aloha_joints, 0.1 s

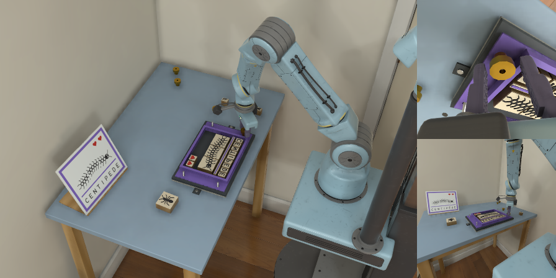R joints -8 36 -31 129 38 30 71, 432 -112 48, 0 0 -100, -66 75 0, 35. Torso joints 461. Base. Camera 34 1140 1331, 27 -64 -72, -92 -39 0
[-0.143, 0.633, -0.548, 2.256, 0.661, 0.516, 1.238, 0.49, 0.461, 0.000, 0.000, 0.000]

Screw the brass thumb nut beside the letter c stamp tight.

[-0.063, 0.605, -0.420, 2.250, 0.524, 0.462, 0.941, 0.49, 0.461, 0.000, 0.000, 0.000]
